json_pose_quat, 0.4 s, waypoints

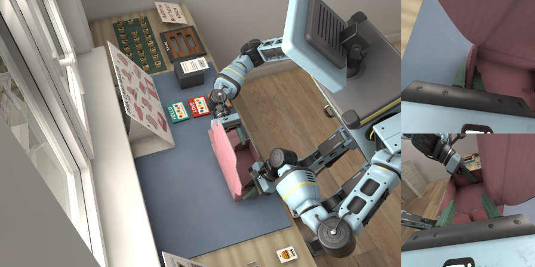R 461 -89 75, -1 97 -23, 100 1 0, 60. L 489 104 37, 60 -1 -80, 0 -100 1, 13. Base. Camera 812 767 1326, -15 -60 -79, -95 30 -4
{"right": {"position": [0.461, -0.089, 0.075], "rotation": [0.440, -0.553, -0.558, -0.435], "gripper": 0.060}, "left": {"position": [0.489, 0.104, 0.037], "rotation": [0.005, 0.948, 0.002, 0.319], "gripper": 0.013}, "base": [0.000, 0.000, 0.000]}

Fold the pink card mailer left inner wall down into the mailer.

{"right": {"position": [0.460, -0.109, 0.094], "rotation": [0.443, -0.610, -0.521, -0.400], "gripper": 0.020}, "left": {"position": [0.493, 0.106, 0.037], "rotation": [0.002, 0.941, 0.003, 0.340]}}
